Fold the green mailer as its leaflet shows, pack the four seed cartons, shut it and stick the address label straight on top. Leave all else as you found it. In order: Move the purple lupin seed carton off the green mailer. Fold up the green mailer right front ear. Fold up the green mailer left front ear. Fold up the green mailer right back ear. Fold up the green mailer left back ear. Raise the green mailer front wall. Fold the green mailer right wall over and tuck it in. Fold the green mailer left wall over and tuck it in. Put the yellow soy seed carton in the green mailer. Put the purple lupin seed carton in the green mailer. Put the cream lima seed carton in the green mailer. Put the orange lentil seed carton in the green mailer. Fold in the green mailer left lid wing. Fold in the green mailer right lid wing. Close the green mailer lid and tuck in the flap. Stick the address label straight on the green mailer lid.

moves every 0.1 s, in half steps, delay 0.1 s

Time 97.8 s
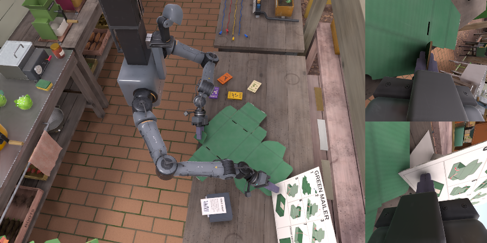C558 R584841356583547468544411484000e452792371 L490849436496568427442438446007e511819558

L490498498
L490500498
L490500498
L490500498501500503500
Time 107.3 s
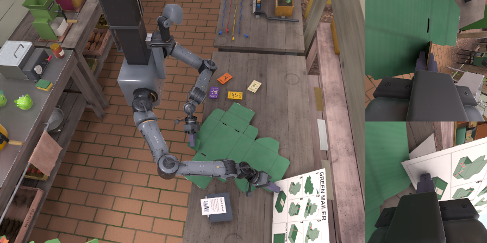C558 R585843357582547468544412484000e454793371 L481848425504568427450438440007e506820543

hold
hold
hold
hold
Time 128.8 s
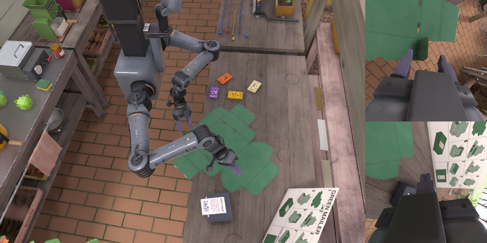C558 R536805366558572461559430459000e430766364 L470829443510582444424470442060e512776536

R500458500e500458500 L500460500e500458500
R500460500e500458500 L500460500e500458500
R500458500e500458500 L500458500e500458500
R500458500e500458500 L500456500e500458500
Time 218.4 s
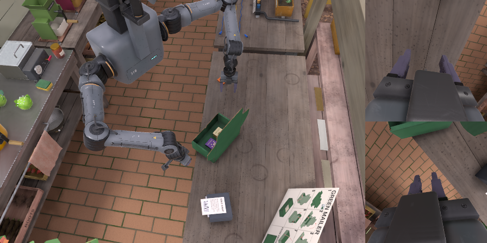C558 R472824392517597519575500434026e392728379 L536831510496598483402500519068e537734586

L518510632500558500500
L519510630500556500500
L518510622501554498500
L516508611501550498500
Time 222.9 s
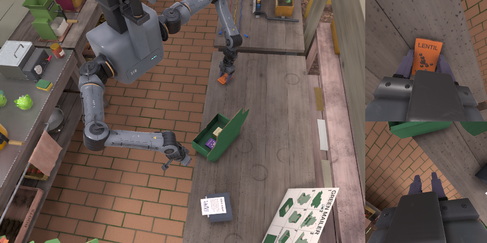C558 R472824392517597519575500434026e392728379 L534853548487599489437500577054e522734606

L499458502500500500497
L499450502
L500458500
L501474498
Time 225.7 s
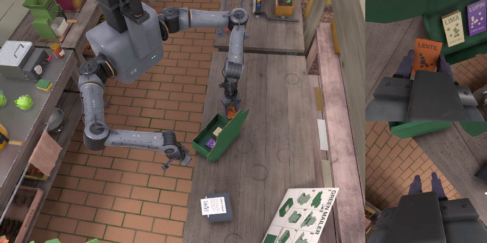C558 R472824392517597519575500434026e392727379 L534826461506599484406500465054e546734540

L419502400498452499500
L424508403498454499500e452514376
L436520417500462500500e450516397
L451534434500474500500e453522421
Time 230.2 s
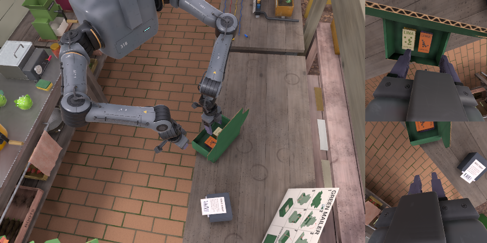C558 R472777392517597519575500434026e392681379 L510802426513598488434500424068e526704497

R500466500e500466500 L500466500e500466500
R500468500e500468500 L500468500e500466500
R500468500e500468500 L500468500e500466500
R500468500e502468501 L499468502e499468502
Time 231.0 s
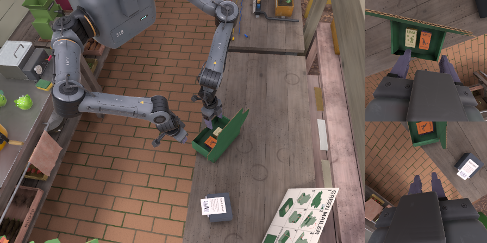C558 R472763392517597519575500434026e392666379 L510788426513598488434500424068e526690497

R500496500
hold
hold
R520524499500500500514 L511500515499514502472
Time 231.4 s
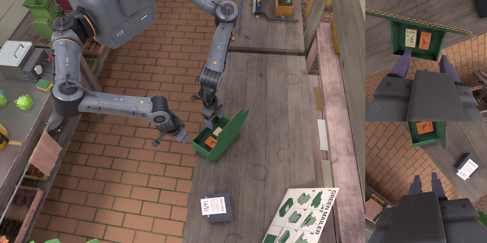C558 R472763392517597519575500434026e392666379 L510788426513598488434500424068e526690497

R541550497 L526502533499530502500
R563576500 L541504553497542501500
R576592496 L545506561497552501500
R582602498502498501500 L553506568497558501500e547476584
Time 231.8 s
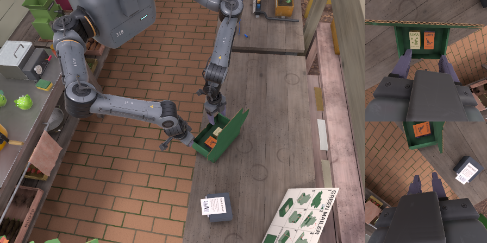C558 R481773391517597520575500434035e402673382 L515789433510598485421499439057e532688505

R582598498 L554506566494560501500e541472585
R567578498 L554506566494560501500e533476582
R547558499 L553508568497560501500e526476574
R525530495 L554508559497560501500
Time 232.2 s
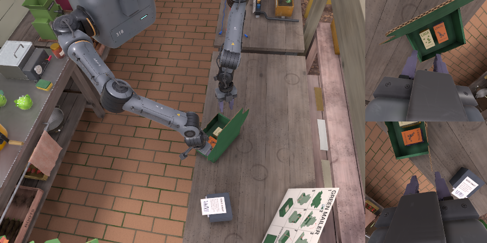C558 R497794391516596521576502435040e424688397 L527790448502598479402497480040e541683524

R509510497 L558508550497562501500
L562514526496562499500
L568520504494560501500
L571522486497558501500
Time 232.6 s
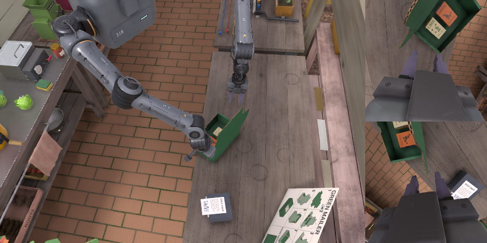C558 R501798391516597521576501435040e429692402 L540793458491597478404497527040e544680533

L566520478497554501500
L551514479497540501500
L534510487498526499500
L516506494498514499500
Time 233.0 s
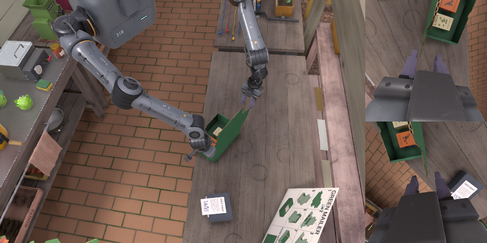C558 R501798391516597520576501434040e429692402 L554797455482597481421497561040e541683522

hold
hold
hold
R504512501 L498512496501498498500
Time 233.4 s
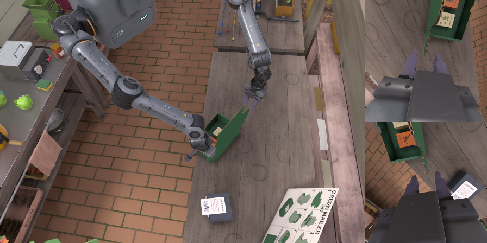C558 R501798391516597520576501435040e429692402 L556798454481596481425498566040e540683520

R508526503 L496526495
R507536507499500502500 L493536493
R507538507 L494538491498498499500
R507534507 L494532491
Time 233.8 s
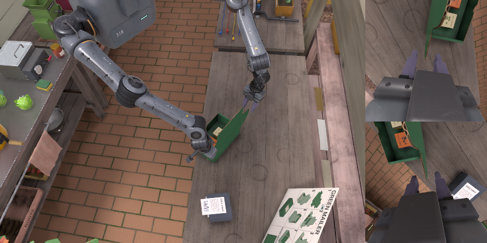C558 R502803391516597520576501434040e432696408 L555803453482597482425498566040e539687517

R507526505500500500460 L497526498500500500460
R503514502 L498514496
R502506501 L498506499
L501502498
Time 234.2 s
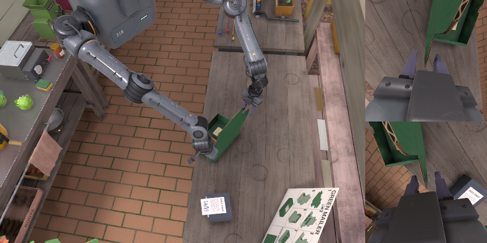C558 R503808393515597521576502435040e436703416 L554808452482597481424498565037e536692515

hold
R500500500500502500500 L499500502500498500500
R500500500500506500500 L499500502500496500500
R496500502500512500500 L496500502500488500500
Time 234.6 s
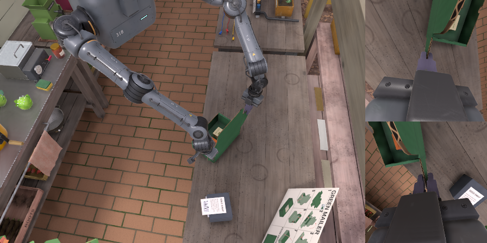C558 R503809393516597520575502434003e436703416 L554809452482597481424499565002e536692515

R494500505500520500500 L493500503499480497500
R492500509500528500500 L491500506499472497500
R492500511500534500500 L488500506500466500500
R491500513500536500500 L485500507500464500500
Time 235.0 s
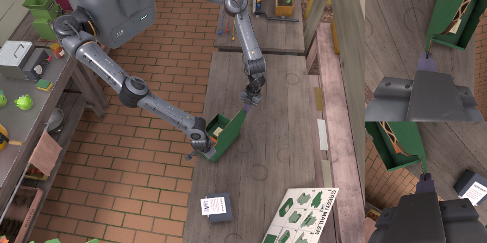C558 R502809394518597517565501424002e431701409 L553809453486597479415499553002e538692520

R493500514499536497500 L485500507498464499500
R493500514499536497500e465500470 L485500504498464499500
R494500515501536498500 L485500504500462500500
R497500515501536498500 L483500503500464500500
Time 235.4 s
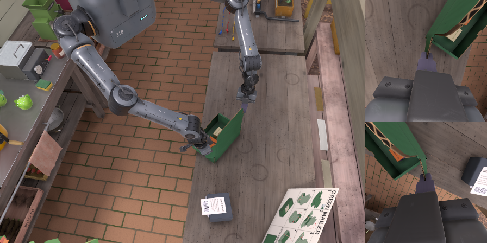C558 R500809397523597510541500409002e422701401 L550809454493597475404500528002e540693527

R496500517501536498500 L484500501500464500500
R496500517501536498500 L486500500500464500500
R499500516501536498500 L486500500500464500500
R501500516500536500500 L486500500500464500500
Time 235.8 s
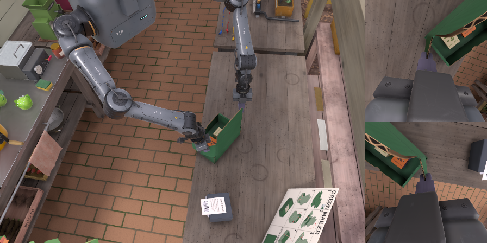C558 R499809400525597503514499401002e417704398 L547809454501597474400501500002e540695531

R501500516500536500500 L485500497500464500500
R501500516500536500500 L486500495499464502500
R503502514500536500500 L485502494499464502500e496508492
R503500514501536498500 L485500494500466500500
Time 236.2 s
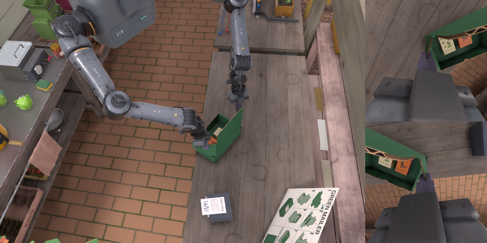C558 R499809403525597496486499401002e416707399 L543809454508596475404500472002e540698533

R503500514500534500500 L485500494500466500500
R505500513500534500500e513508514 L487500494500464500500
R507500515501536498500e514508515 L489500492500464500500
R508500513499536497500 L487500491498464499500
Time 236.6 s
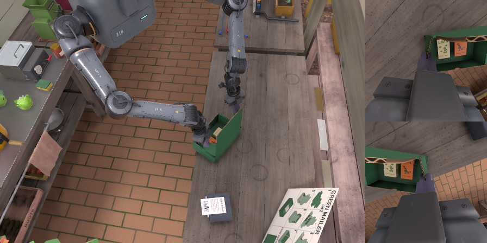C558 R500809406523597489459499409002e417710402 L540809453515596478415501447002e538700530

R507502515498534496500 L486502493498466499500
R504502515496534495500 L486504495497468498500
R503504514496530492500 L486504495493470495500
R497508515490522486500 L484508501490476490500
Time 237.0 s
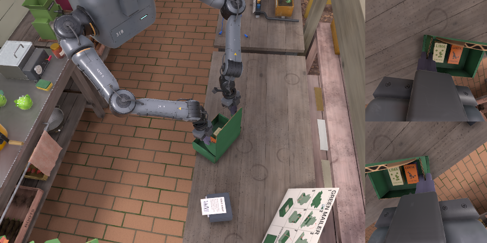C558 R501809409521596482436500423002e419713406 L537809451521596481433500426002e536704528

R490512518485516483500 L481512506484484484500e499514516
R484518520480508476500e466516486 L478518514480494479500e502512526
R482520519477500474500e465508483 L479520517478500475500e499512529
R479522520477498474500e476504488 L477522518477500474500e496512517
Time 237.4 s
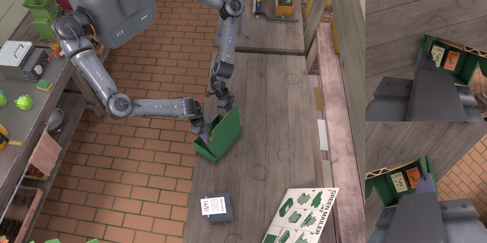C558 R499812414533588467427502432002e412717404 L533812453538588471443498418002e535708533

R479524520477500474500e492502497 L477526516477500474500e493510495
R480526518475500473500e513500506 L480528515478500472500e488510468
R483528515475498473500e530500521 L483530515478502472500e478518451
R485528511475498473500e540504533 L485530514479504471500e463534448
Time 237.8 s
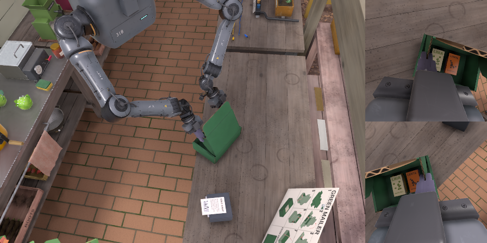C558 R495817417548574454427504431002e411717404 L529817456553574459443495418002e534710530

R486530510475498476500e545512548 L488530514479504471500e450550449
R487530508474496477500e538526558 L489532512481504472500e439566465
R489528505478496480500e512544560 L492528509484504474500e430580495
R494520505484498484500e483554549 L493522507488502479500e439570511
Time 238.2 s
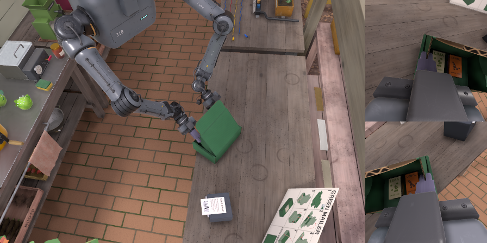C558 R492824419562554443430504428002e420720414 L526823459565553446439495421002e524720520

R495512504488498489500e469550537 L495514504492502487500e456546511
R497506501e479530520 L498506499496502492500e477524506
hold
hold
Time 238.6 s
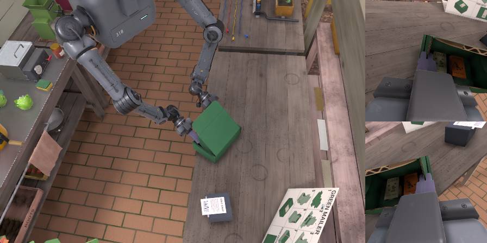C558 R490827420567543440432504427002e416730422 L525827461570542442437496422002e514730522

hold
R500500500498500499518
hold
hold
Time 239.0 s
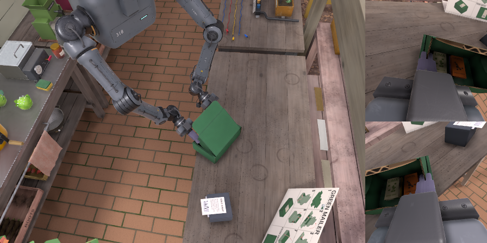C558 R490827420568543440432504427002e416730422 L525827460570542442437496422002e514731522

R500498500
hold
L500500500
hold
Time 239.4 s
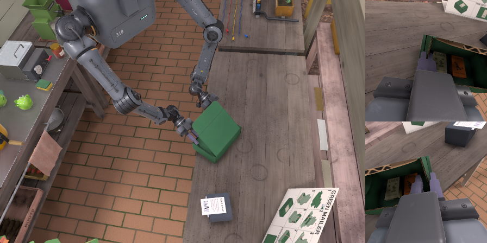C558 R490827420568542439432504427020e416730422 L525827460569542442437496422002e514731522

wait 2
R496500502
R495498504e494504498
R486490510e490502493
R476484517e491498489
R466478518502498501500e484500484
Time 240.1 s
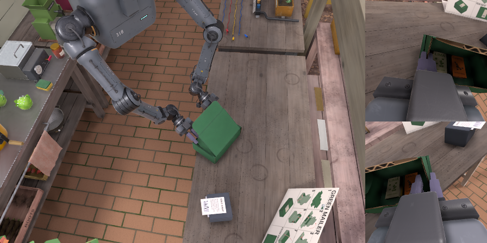C558 R488825422567542440432504427020e415730421 L525827460569542442437496422002e514731522

R458474515502498501480e472504481
R446472494505500506500e462494459
R441468473508500513500e448480435
R449458457512498518500e427464415
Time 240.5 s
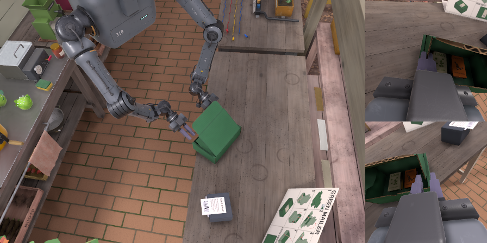C558 R479820424567546441433504426020e410730415 L525827461570542442437497422002e514731522

R464448460517498521500e405458412
R490432476520498521500e397464428
R514422497518498520500e408476453
R531430512516498519500e431498484
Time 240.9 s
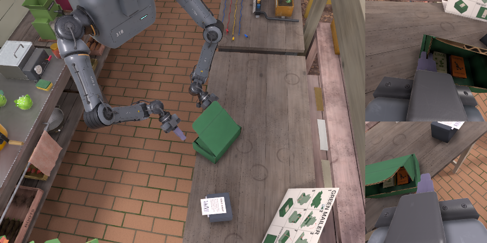C558 R471809416559562448433502426000e390722398 L525827460570542442437496422002e514731522

R538446522515498517500
R542456527513498516500
R551470535513498516500
R561482542514498519500
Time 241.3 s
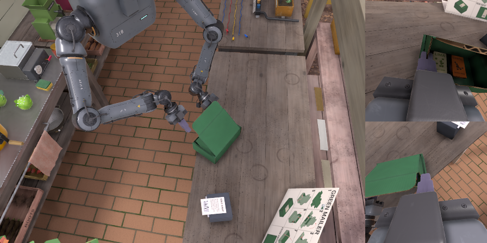C558 R479796421550575457434501425000e378726399 L525827460570542442437497422002e514731522

R569490555517498521500
R573494563518500523500 L502500501500500500518
R567502571518500523500
R560510575518498523500
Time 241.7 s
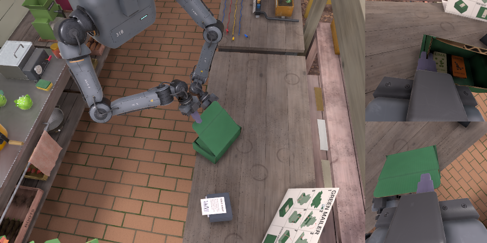C558 R494793433537587468434500424000e387744424 L525827460570543442437497422002e514730522

R543516568514498519500
R524518556510500514500
R509516533505500506500 L494498501
R497514518503500502500 L488494506
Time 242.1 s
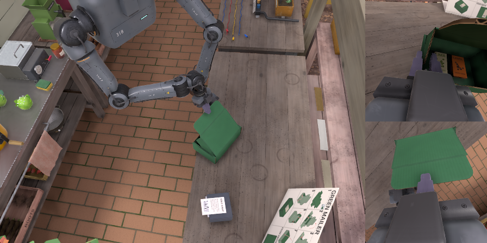C558 R503796448524595479435499424000e402746442 L526827460570542442437497422020e514731522

R495508507 L478488514
R498504503 L472482522498498499500
L473480535500498500500
L479478544502498504480
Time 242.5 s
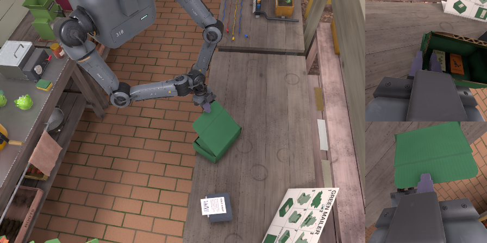C558 R503798450523595480435500424000e403746443 L521824464570542442438496422020e513732524

L500482553508498510500e533488550
L523486558514498515500e559468580
L543488561520500521500e572446603
R499502502 L548490560522502525500e571430622
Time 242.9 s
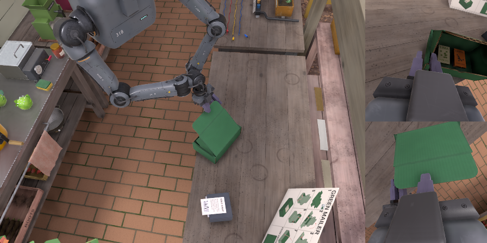C558 R503798450523595480435500424000e403746443 L521820475567551446439497421020e520729534

R495508504502500504500 L546490549521506522500e554430618
R489516509505500506500 L543492537522512518500e536438598
R483524515507500507500 L540494520520520509500e526446564
R476534520508500510500 L534496507518526503500
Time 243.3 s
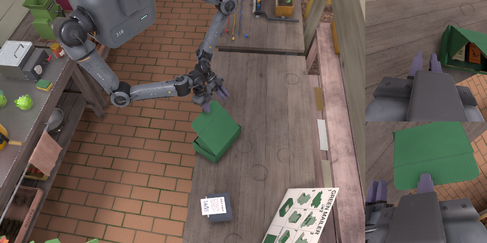C558 R502800451521596482435500424000e403747445 L531818485556569454436501423018e532715558

R475540519506500509500 L531498497518530498500
R476544517 L531498494519532496500
R477546516502500501500 L529498493517532497500
R480548515 L531498494517532497500e507480515
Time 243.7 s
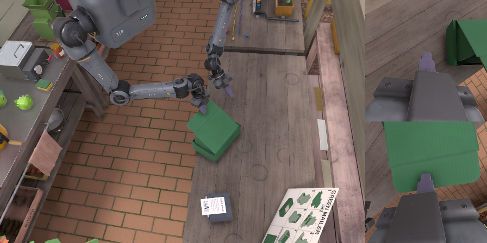C558 R497808455516598486435499424000e400748448 L539817486546575453421511440000e536706562

R483550515 L531498494518532495500
R485550511 L531500494518532495500
R487550508e504496491 L530498489518532495500
R490550508e508496491 L526496487518532495500
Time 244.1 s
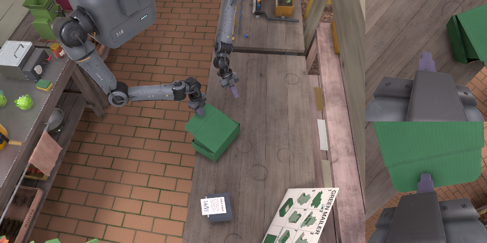C558 R493819458516598486435500424000e398749447 L546817484537580453409520464000e538701564

R491550506 L520494482515532496500
R493548507 L515494479517532497500
R495540504 L513494475518532495500
R499528502 L514492469516530494500
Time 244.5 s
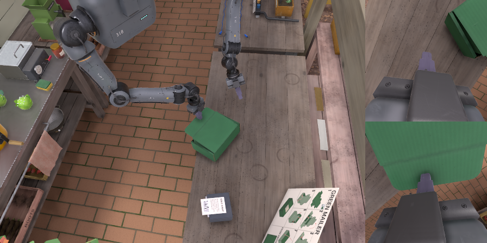C558 R491830460516598486435500424000e400748445 L550816481528585455404526490000e540697560

R499516502 L512494472518530495500e509482455
L512494472518532495500
L513492470518532495500
L511494474518532495500
